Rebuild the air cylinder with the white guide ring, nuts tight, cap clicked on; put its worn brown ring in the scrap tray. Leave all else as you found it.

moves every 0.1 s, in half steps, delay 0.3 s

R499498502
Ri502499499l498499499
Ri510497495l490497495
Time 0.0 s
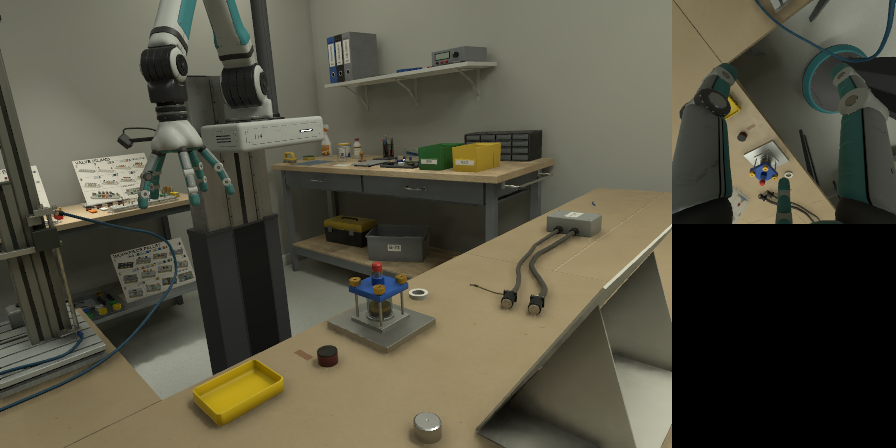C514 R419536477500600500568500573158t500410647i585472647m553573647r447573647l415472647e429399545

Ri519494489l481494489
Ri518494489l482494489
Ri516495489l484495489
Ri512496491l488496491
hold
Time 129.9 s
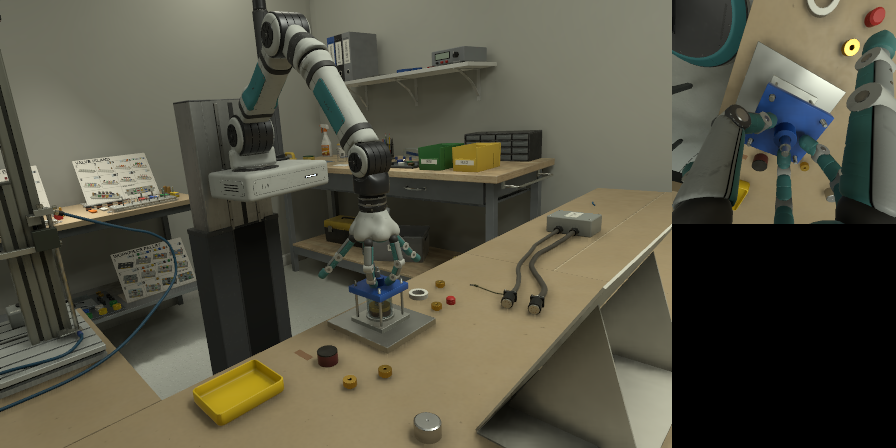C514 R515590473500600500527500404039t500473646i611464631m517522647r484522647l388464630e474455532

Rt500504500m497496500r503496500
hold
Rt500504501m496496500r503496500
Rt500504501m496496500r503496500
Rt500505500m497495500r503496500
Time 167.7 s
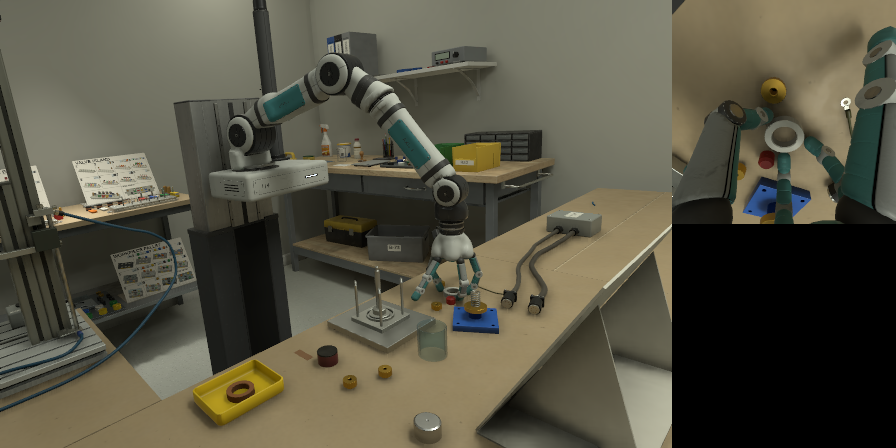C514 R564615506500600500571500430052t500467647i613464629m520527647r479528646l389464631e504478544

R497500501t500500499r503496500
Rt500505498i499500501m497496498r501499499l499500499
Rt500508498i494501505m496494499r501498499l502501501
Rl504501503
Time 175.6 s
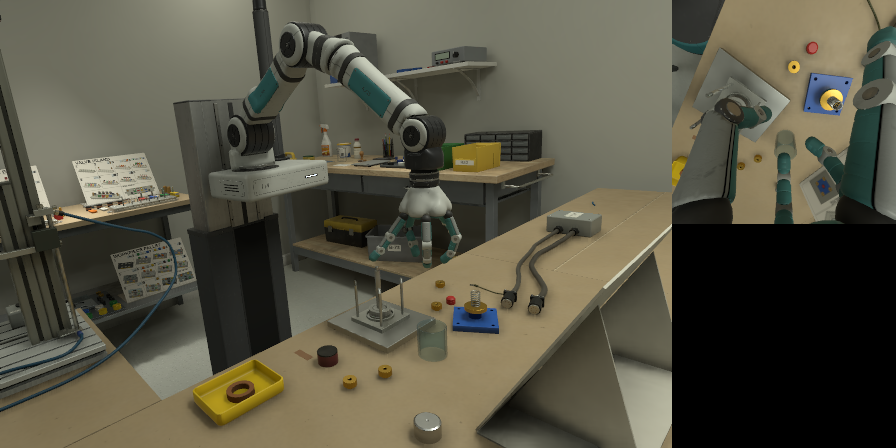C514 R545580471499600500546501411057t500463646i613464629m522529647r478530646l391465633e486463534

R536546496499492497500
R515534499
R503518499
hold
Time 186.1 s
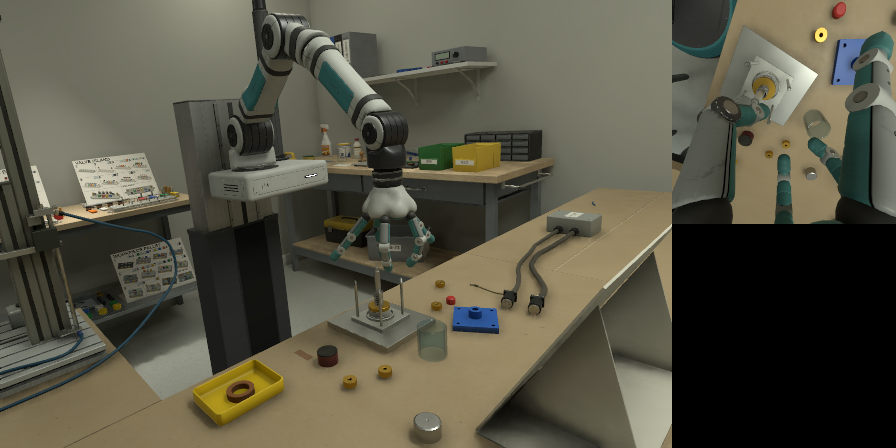C514 R525576460500600501533501406065t500459647i610464632m524533647r476532647l389464631e474456531

R531566452498494499500
R517558472498496499500
R506542489
R501522498
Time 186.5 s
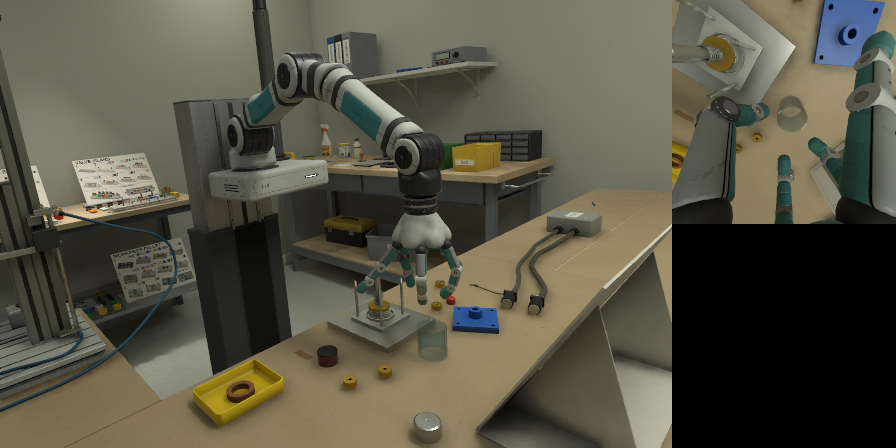C514 R536588443499600501540501408065t500459647i611464631m524533647r476533647l389464631e482479520

hold
hold
hold
hold
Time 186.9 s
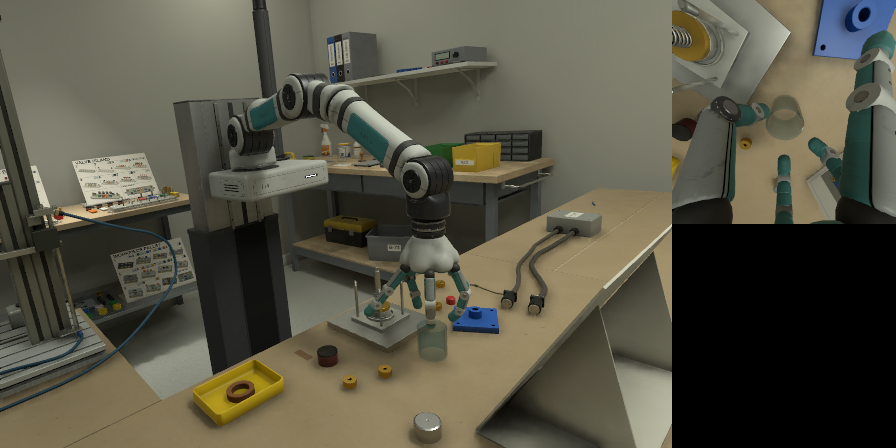C514 R537596441499600500541501409065t500459647i611464631m524533647r476533647l389464631e484491517

R499516502
R499534502
R499546502
R497548501
R497540501
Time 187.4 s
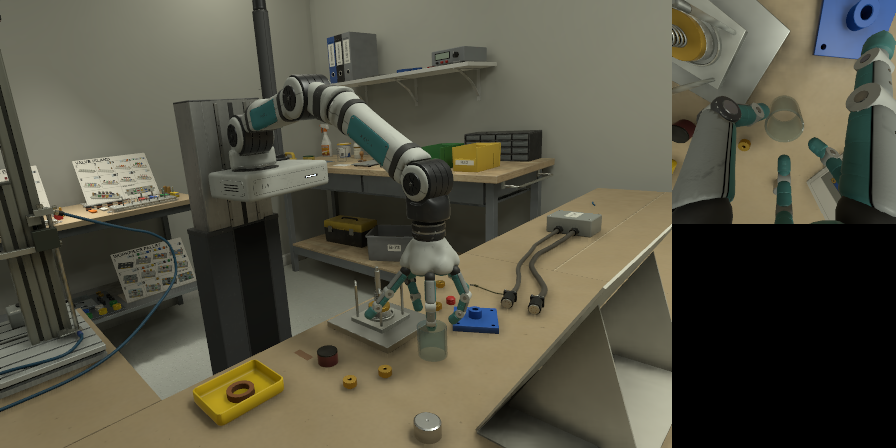C514 R537597441500600500541500409065t500459647i611464631m524533647r476533647l389464631e484492517

R497528501499500497500
R497514501
hold
hold
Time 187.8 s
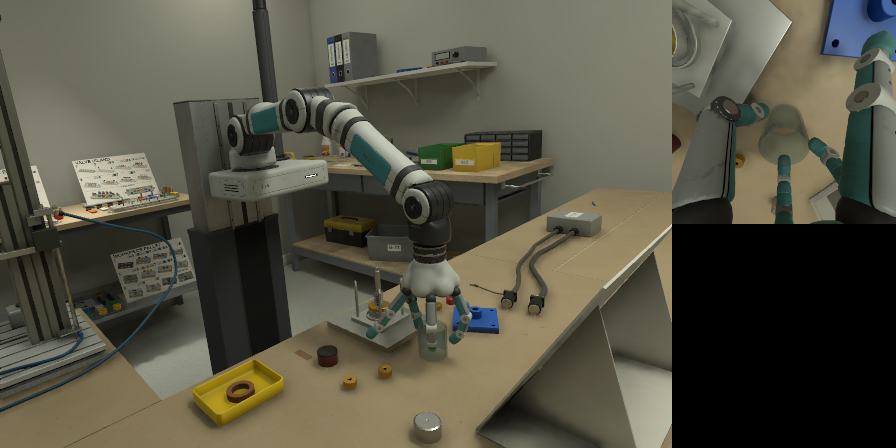C514 R537608441500600500541500409065t500459647i611464631m524533647r476533647l389464631e485499516

Rt500502500i502499498m499498500r501498500l499500499
Rt500505500m497495500r503496500
Rr503496500
Rt500505500m496495500r503496500l498499498
Rt500505500m496495500r503496500
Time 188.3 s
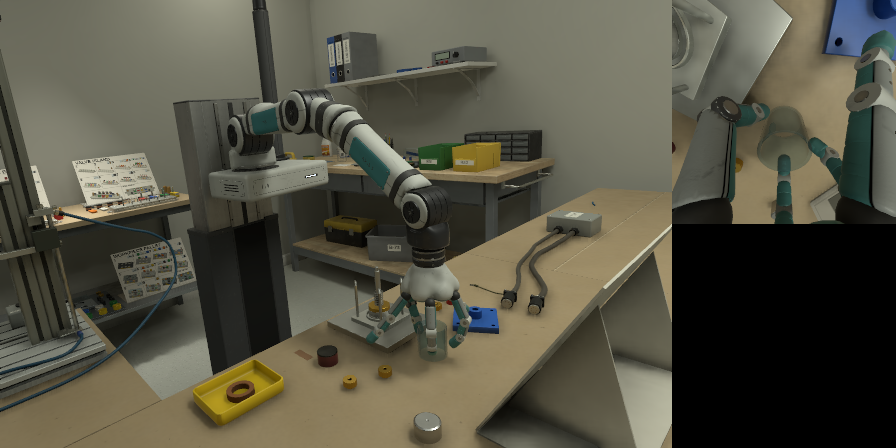C514 R537609441500600500541500409064t500460647i611464631m523532647r477532647l389464631e485500515

Rt500505500m496495500r503496500
Rt500501499m499498499r501499499
Rt500506498i500500499m496495497r503496498l500500499
Rt500511495i497501502m494491495r506492496l503501502
Rt500514495i494502505m492489495r507490496l506502505
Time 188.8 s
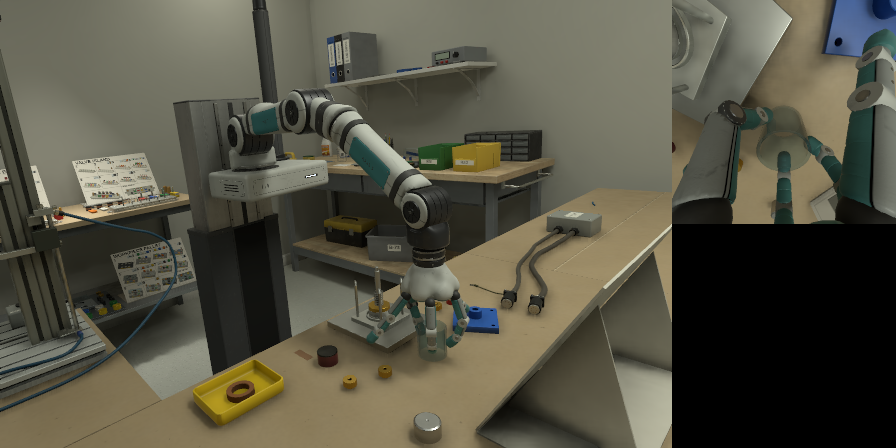C514 R537609441500600500541500409053t500465647i611464631m520528648r480528647l389464631e485500515

Ri495502505l505502505
Rt500513495i496501503l504501503
Rl503501502
Ri497501502l503501502
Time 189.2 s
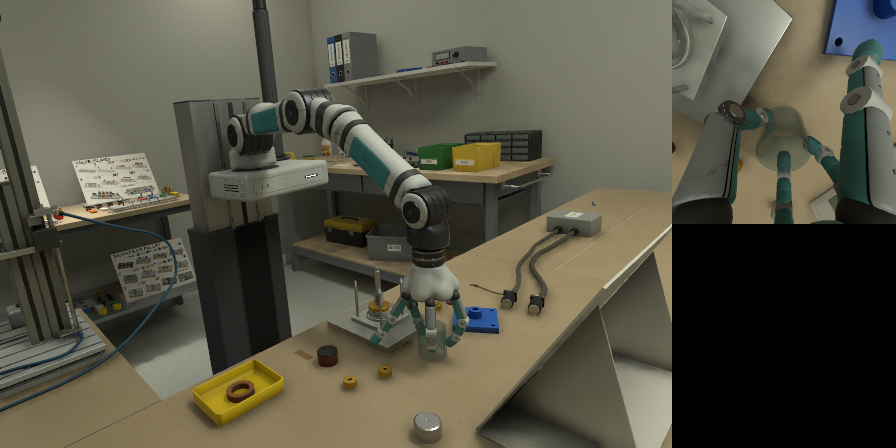C514 R537609441500600500541500409051t500466646i605466636m519526647r480527646l395466636e485500515

Ri496501503l504501503
R500494500
R499476502
R495452507i501500500r507491496l499500500
R484422520500502500500
R473404537500506500500
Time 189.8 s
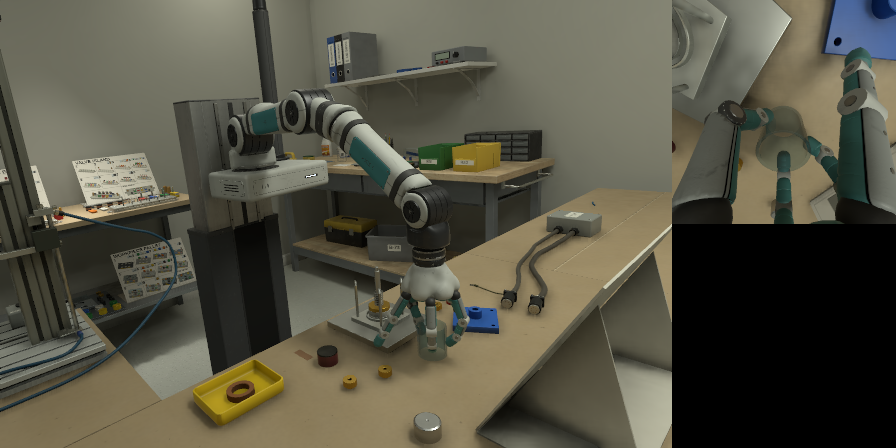C514 R537609441500600500541500409050t500466646i599467640m519526647r480527646l401468641e485500515

R463400554500508500500
R454406566502508501500
R449414575502510501500
R444424582502512501500
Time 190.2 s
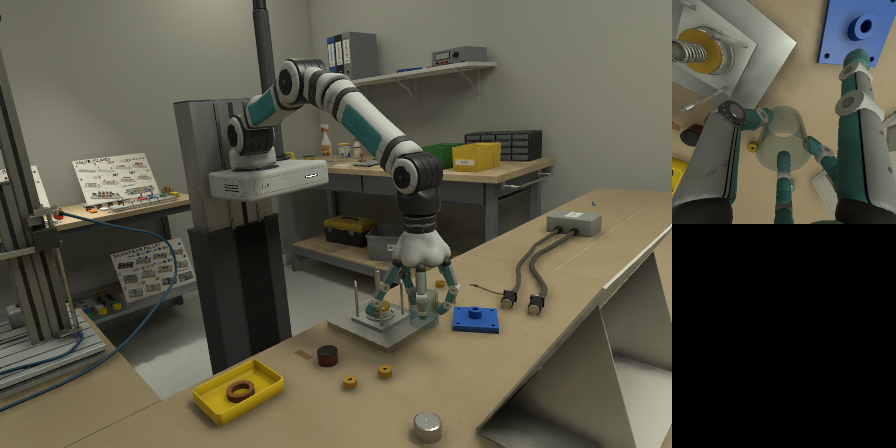C514 R534592446501600499539499408050t500466646i599468641m519526647r480527646l402468641e483483519

R444438582502512501500
R449456575502512501500
R462482556
R476506536501504503500
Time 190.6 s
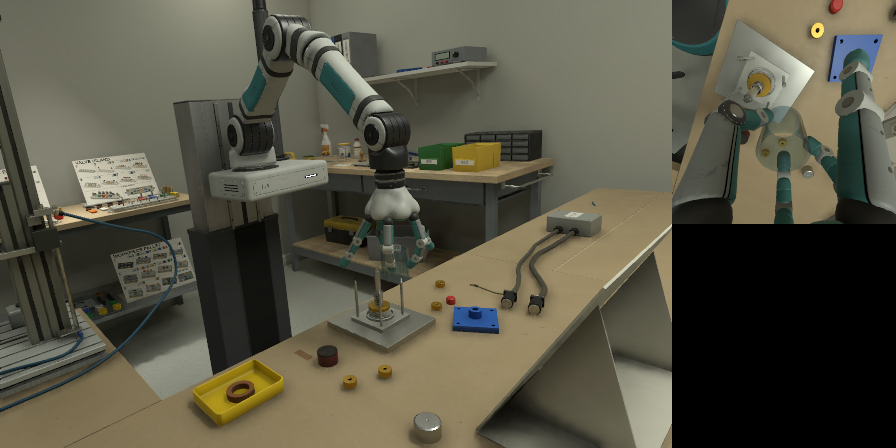C514 R523574462501600499531499405050t500466646i598468641m519526647r480527646l402468641e475457531

R487510517
R496504505502502501500
hold
hold
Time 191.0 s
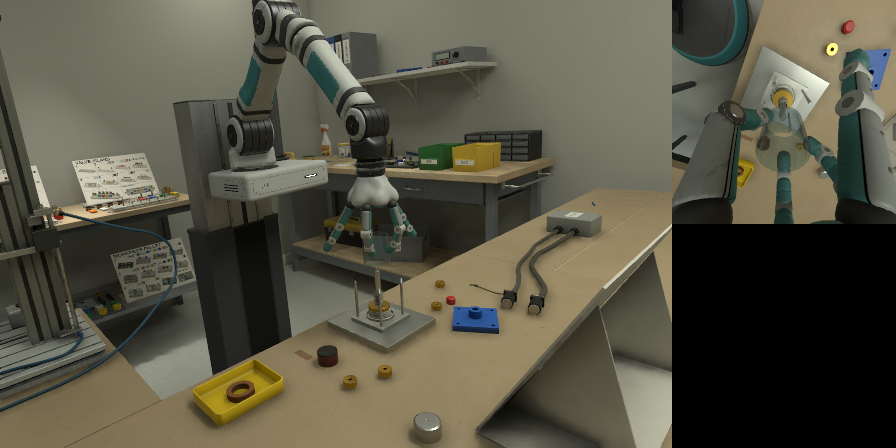C514 R516572473500600499526499404050t500466646i598468641m519526647r480527646l402468641e469446539

hold
R497516501
R498538499
R498562499
R498576499
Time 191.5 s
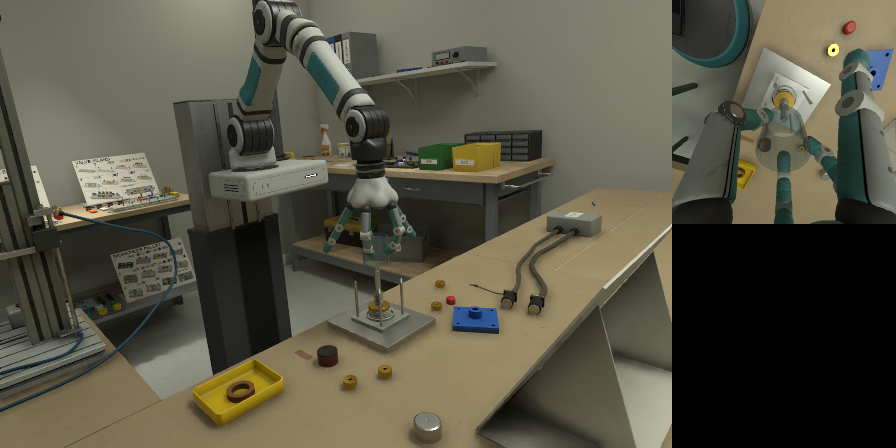C514 R516572473500600500526500403050t500466646i598468641m519526647r480527646l402468641e469446539

R497576501
R499564502
R499548502m494489496r508492496
R497536501
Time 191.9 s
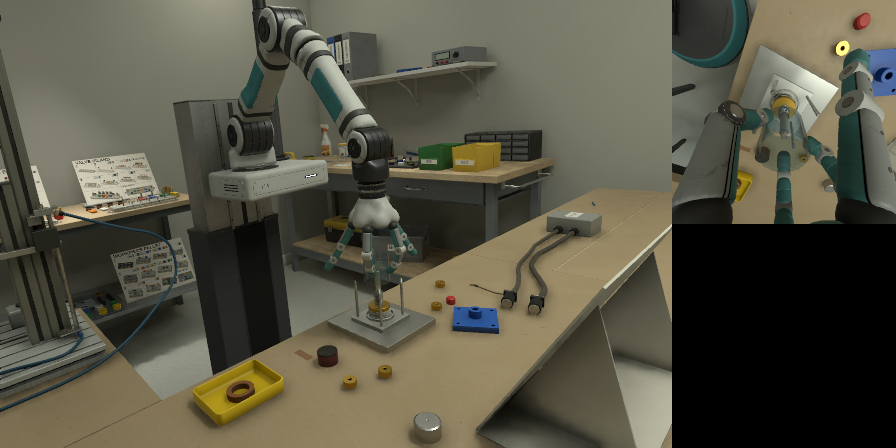C514 R516585473500600500526500403050t500466646i598468641m519526647r480527646l402468641e473452534

R497530501
R499528502
R499526502
R499520502
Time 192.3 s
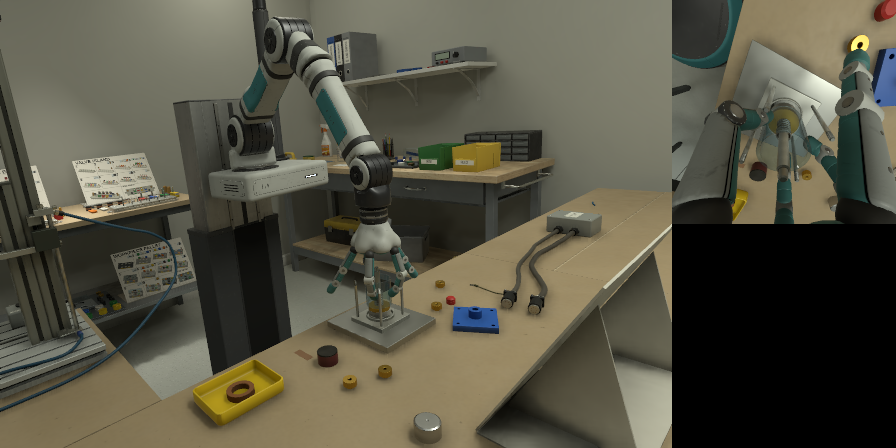C514 R516597473500600500526500403050t500467646i598468641m520526647r481527646l402468641e476459529

R499510502m492490495r506491496
hold
hold
Rt500507498i501500500m496495498r503495498l499500500
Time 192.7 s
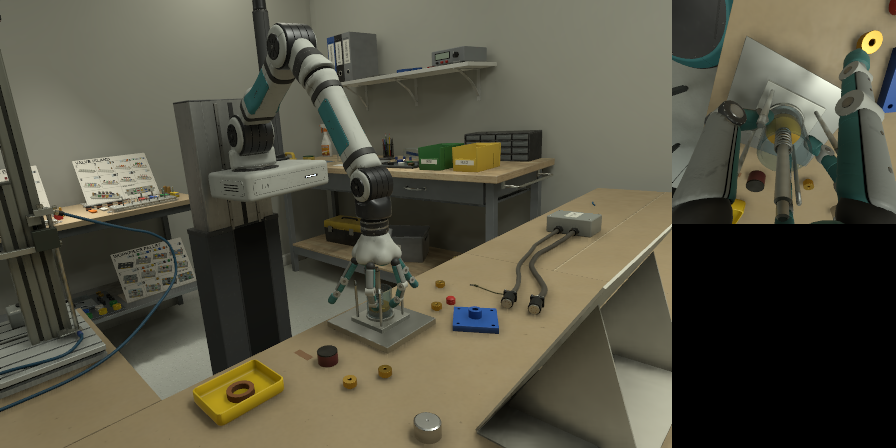C514 R516603473500600500526500403050t500467646i598468641m520526647r482528646l402468641e477462527

Rt500499500m501500500r501500500
Rr500501500
Rt500499500m501500500
Rt500499500i499500501m501500500l501500501
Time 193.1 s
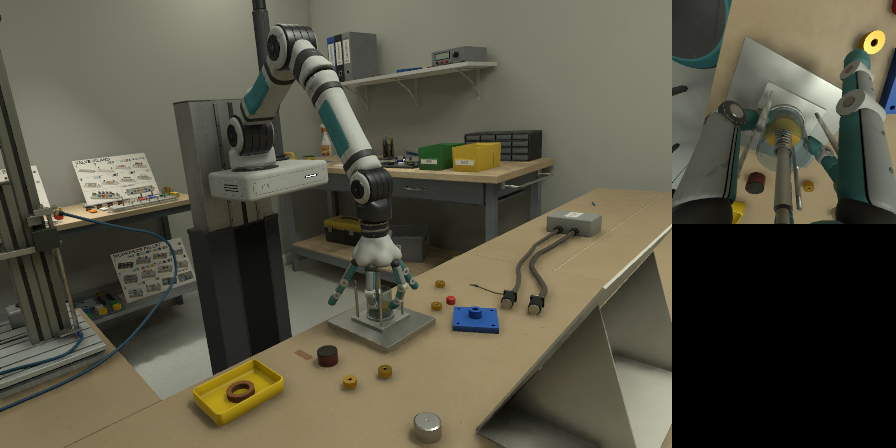C514 R516603473500600500526500403051t500467646i598468641m520527647r480528646l402468641e477463527

Rt500499500m501501500r500501500l500500501
Rt500496500i499500501m503503500r498503500
Rr497504500
Rt500498500r498503500
Rt500499500i507498495m501502500r499501500l494498495
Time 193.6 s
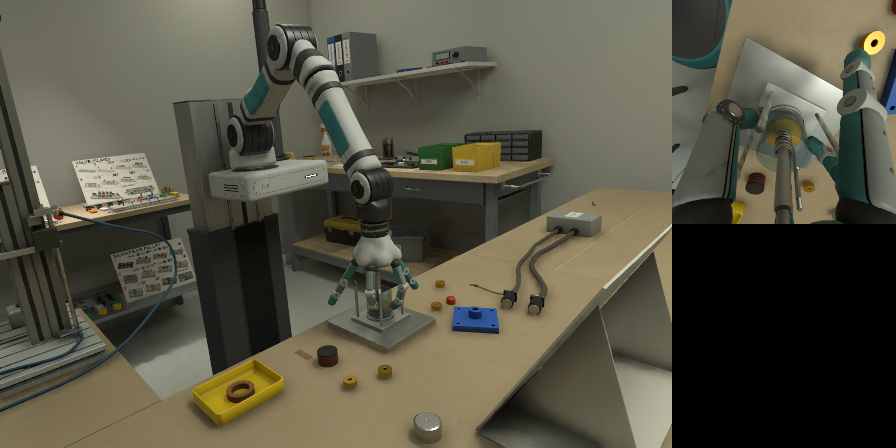C514 R516603473500600500526500403056t500464646i598468641m522529647r480530647l401468641e477463527

Ri506498496l491497493
R497496501t500499500i510497492m500501500l493498494
Ri506498495r499499500l488496490
R498496499i506498495
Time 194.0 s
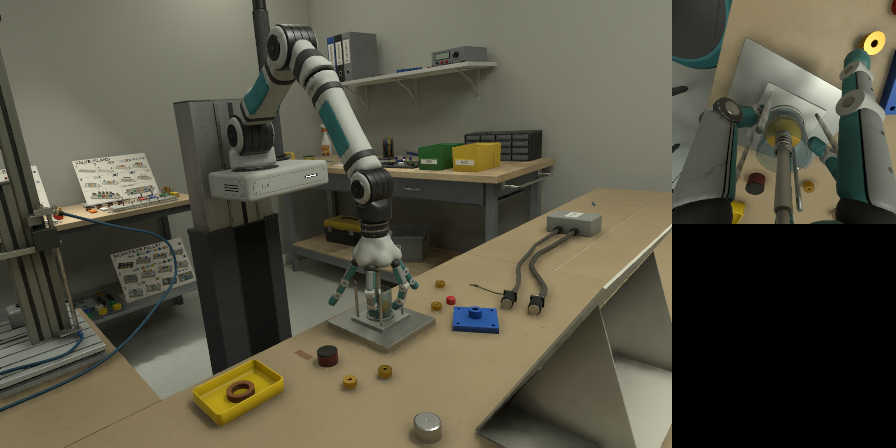C514 R516603473500600500526500403063t500461647i600467640m524531647r477533647l401468641e477463527

R498484499i506498494
R497462501
R499438502l495498495
R499420502i502499498
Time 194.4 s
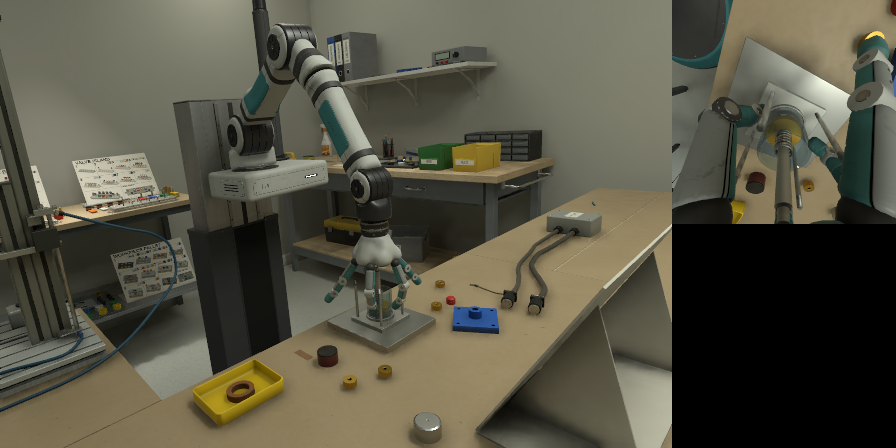C514 R516603473500600500526500403063t500460647i609465633m524532647r476532647l393465635e477462527

R504414501500498500500l498499498
R511420500500496500500
R537446497500488500500t500503500m497497500r502497500l495499496
R573480493500476500500t500507500m495494500r504494500
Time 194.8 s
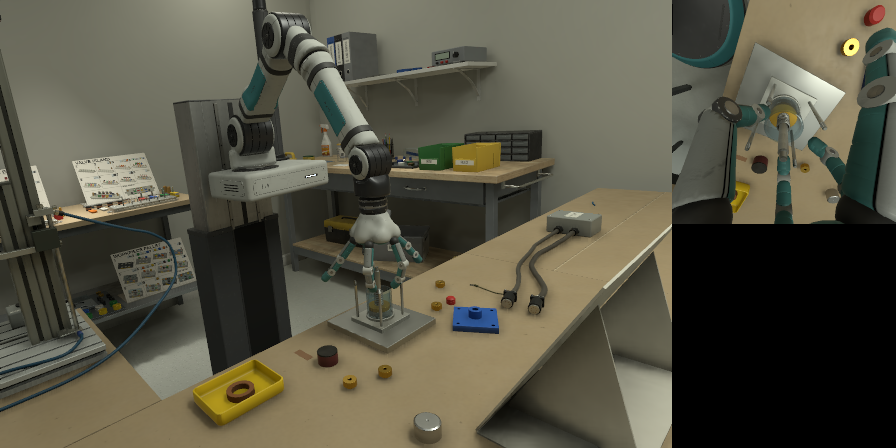C514 R516588473500600500526500403063t500460647i612463629m524532647r476532647l392465633e474455532

R600512490502468501500t500510500m493491500r506492500
R613534489500466500500t500505500m496495499r503496500l497499497
R615550489500466500500t500505500m496495499r504496500
R610556492500466500500t500502499m498498499r502498499
